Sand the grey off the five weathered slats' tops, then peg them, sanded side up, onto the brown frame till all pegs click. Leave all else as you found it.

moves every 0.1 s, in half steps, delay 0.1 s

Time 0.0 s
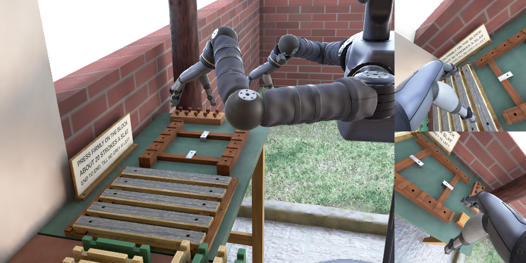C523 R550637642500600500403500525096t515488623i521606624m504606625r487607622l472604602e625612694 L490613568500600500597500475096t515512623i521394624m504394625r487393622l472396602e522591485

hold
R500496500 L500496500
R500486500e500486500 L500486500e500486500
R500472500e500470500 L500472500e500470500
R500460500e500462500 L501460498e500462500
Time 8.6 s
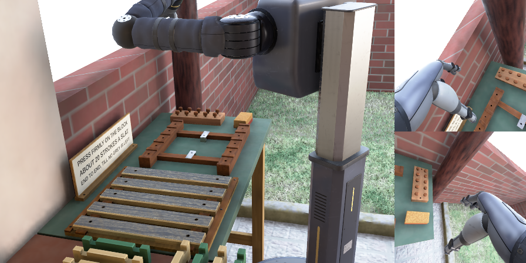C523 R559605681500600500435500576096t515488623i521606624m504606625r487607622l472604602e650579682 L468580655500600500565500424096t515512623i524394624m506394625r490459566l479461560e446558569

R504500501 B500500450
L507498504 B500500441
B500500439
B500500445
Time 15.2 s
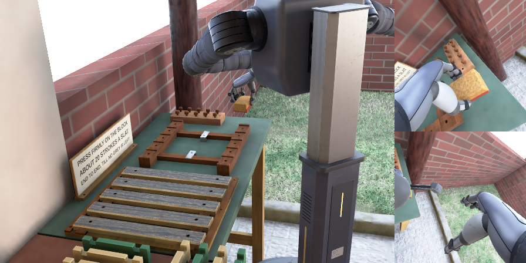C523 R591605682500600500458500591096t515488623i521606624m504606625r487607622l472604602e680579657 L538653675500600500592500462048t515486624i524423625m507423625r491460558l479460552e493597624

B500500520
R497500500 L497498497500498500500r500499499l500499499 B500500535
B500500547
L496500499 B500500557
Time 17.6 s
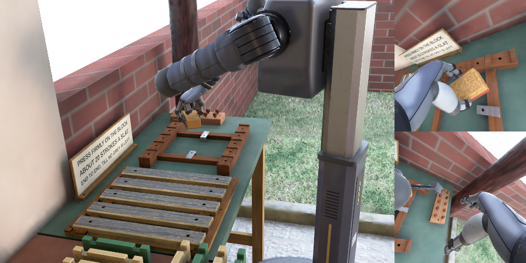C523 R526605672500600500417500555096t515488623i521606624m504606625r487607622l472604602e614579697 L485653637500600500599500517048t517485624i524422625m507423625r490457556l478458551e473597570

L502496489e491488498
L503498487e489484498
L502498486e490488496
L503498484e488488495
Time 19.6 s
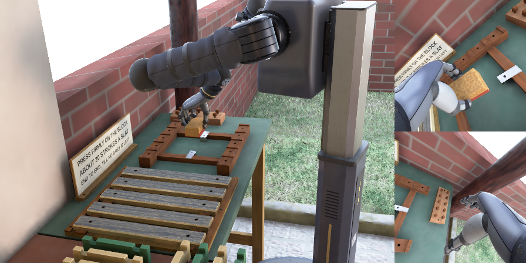C523 R526605671500600500417500555096t515488623i521606624m504606625r487607622l472604602e614580697 L489652614500600500593500464048t516485624i524422625m507423625r490457556l478458551e457585550

L504500474500536500500
L505500476500536500500
L507500474500538500500
L505500473500538500500
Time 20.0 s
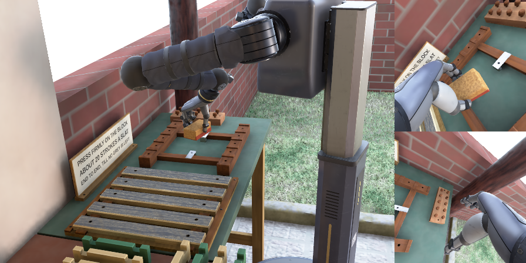C523 R526605671500600500417500555096t515488623i521606624m504606625r487607622l472604602e614580697 L491652609500600500579500439048t516485624i524422625m507423625r490457556l478458551e453581541

L505500473500536497500
L504500474500536497500e490472451
L504500474500538500500e493470457
L505500473500538500500e496470459
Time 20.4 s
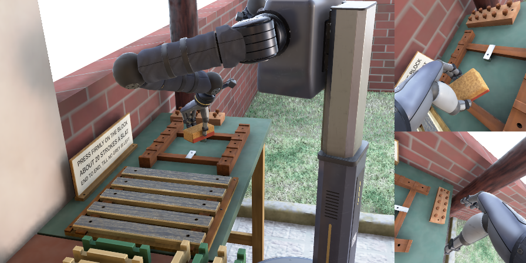C523 R526605671500600500417500555096t515488623i521606624m504606625r487607622l472604602e614579697 L492652603501600500559500419048t516485624i524422625m507423625r490457556l478458551e451576530

L505500473500536500500e496472456
L505500473500536500500
L507500474500536500500e500482452
L504500474500534500500e505492451
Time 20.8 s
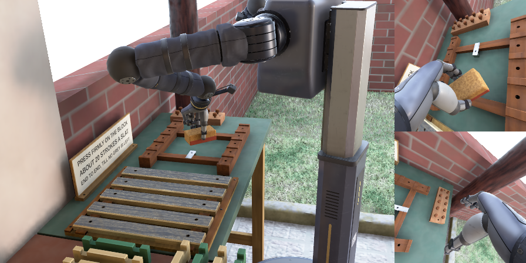C523 R526605671500600500417500555096t515488623i521606624m504606625r487607622l472604602e614580697 L493652597500600500533500406048t516485624i524422625m507423625r490457556l478458551e450570521

L504500474500534500500e507494450
L505500473501534498500e508492448
L505500473501532498500e510492458
L504500474500530500500e506486466
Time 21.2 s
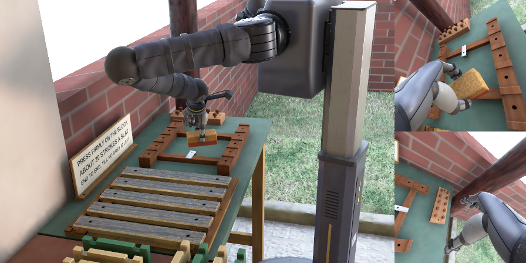C523 R526605671500600500417500555096t515488623i521606624m504606625r487607622l472604602e614579697 L494652591500600500507500400048t516485624i524422625m507423625r490457556l478458551e451568509

L504500474498530499500t502456485e507484474
L505500476498528499500e507488477
L507500474500526500500e506486478
L505500473500524500500e504482480
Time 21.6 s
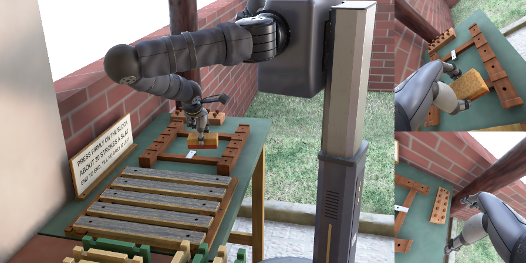C523 R526605671500600500417500555096t515488623i521606624m504606625r487607622l472604602e614579697 L495652585500600500484500401048t515485624i524422625m507422625r490457556l478458551e452565503

L505500473500518500500
L504500474
L505500476e512506474
L507500474e515510465
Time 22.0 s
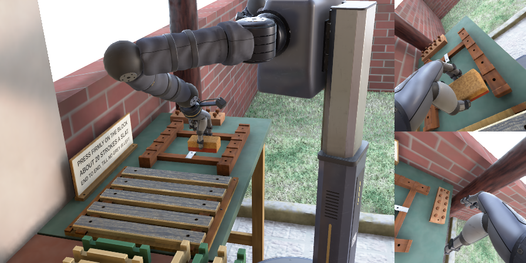C523 R526605671500600500417500555096t515488623i521606624m504606625r487607622l472604602e614579697 L496652579500600500471500404048t514485624i524422625m507422625r490457556l478458551e454562498

L505500473e515506468
L505502473e515504468
L507500474499502502500e515504471
L507500474e516504466
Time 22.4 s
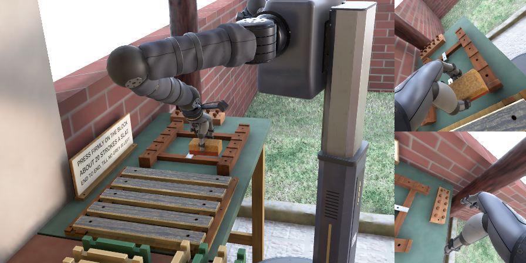C523 R526605671500600500417500555096t515488623i521606624m504606625r487607622l472604602e614580697 L498652574500600500471500404048t514485624i524422625m507422625r490457556l478458551e457564490

L505500473t505456485m498523492e520506465
L504500474e520504465
L507500474
L507500474
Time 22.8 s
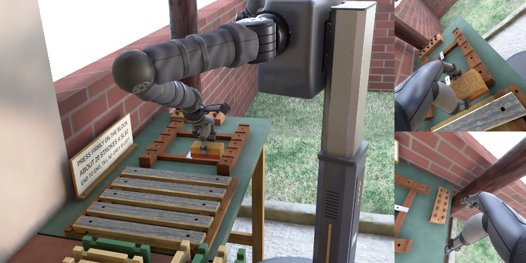C523 R526605671500600500417500555096t515488623i521606624m504606625r487607622l472604602e614580697 L499653568499600500470500404048t515485624i524422625m506422625r490457556l478458551e461565482

L504500474e523500467
L504500474e525500466
L507500474e526502467
L507502474e528504468
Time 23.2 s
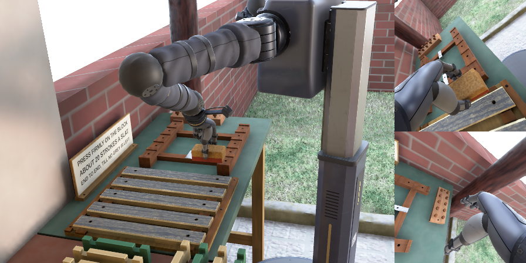C523 R526605671500600500417500555096t515488623i521606624m504606625r487607622l472604602e614579697 L500653562499600500470500404048t515485624i524422625m505422625r490457556l478458551e466565475

L505502476
L502502486
hold
L500500500
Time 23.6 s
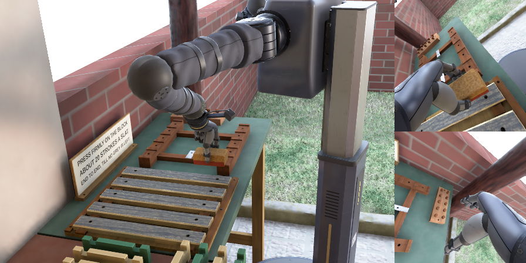C523 R526605671500600500417500555096t515488623i521606624m504606625r487607622l472604602e614580697 L501653557499600500470500404048t515485624i524422625m505422625r490457556l478458551e471565469

hold
L501500498
L504502490
L504506480
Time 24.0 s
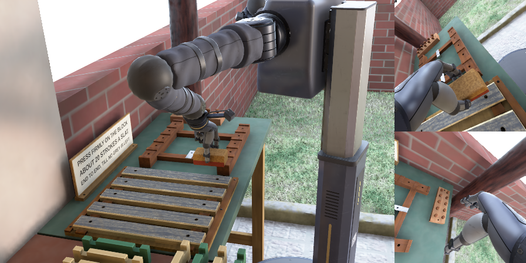C523 R526605671500600500417500555096t515488623i521606624m504606625r487607622l472604602e614580697 L501653557499600500470500404048t515485624i524422625m505422625r490457556l478458551e471565469

L506510478
L503512481e520506483
L502516486
L502518489
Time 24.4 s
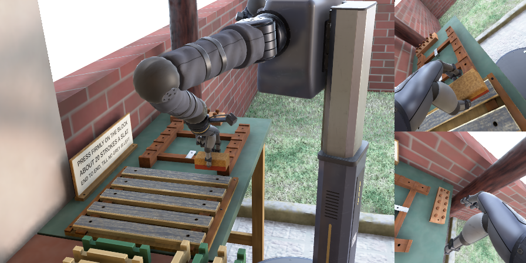C523 R526605671500600500417500555096t515488623i521606624m504606625r487607622l472604602e614580697 L502655553499600500470500404048t515485624i524422625m505422625r490457556l478458551e475565465

L502516494
L503516497
L501516498e499510502
L498514499
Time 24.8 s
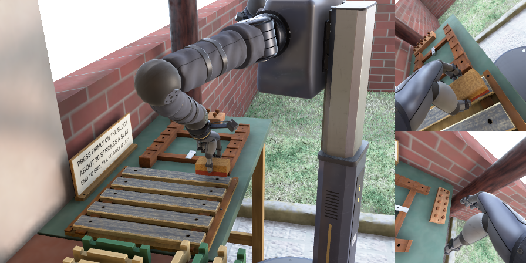C523 R526605671500600500417500555096t515488623i521606624m504606625r487607622l472604602e614580697 L502659551500600500470500404048t515485624i524422625m505422625r490457556l478458551e475566465

L500514500
L499512502
L500510500
L500508500e504510498
